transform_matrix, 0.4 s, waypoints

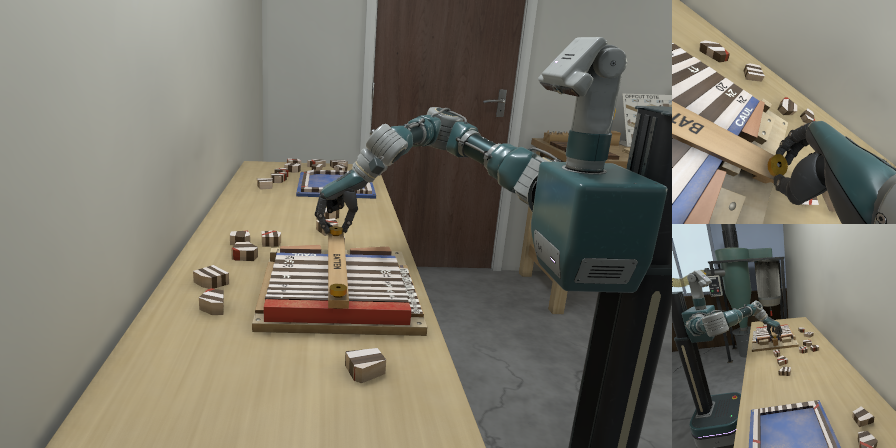R 526 -170 903, 0 0 -100, 99 -10 0, 20, tips 11 29 123, 24 66 125, 6 61 124, -10 43 56, -22 42 51. Base. Camera 553 1050 1316, -2 -95 -32, -100 1 3
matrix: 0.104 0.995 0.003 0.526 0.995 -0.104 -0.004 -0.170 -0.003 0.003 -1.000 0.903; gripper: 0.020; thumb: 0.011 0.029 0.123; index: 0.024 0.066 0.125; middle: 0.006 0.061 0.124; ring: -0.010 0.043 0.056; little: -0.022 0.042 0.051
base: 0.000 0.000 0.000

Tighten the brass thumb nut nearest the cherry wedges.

matrix: 0.109 0.994 0.003 0.527 0.994 -0.109 0.000 -0.167 0.000 0.003 -1.000 0.904; gripper: 0.021; thumb: 0.010 0.028 0.123; index: 0.024 0.067 0.125; middle: 0.006 0.064 0.125; ring: -0.010 0.043 0.055; little: -0.021 0.041 0.051
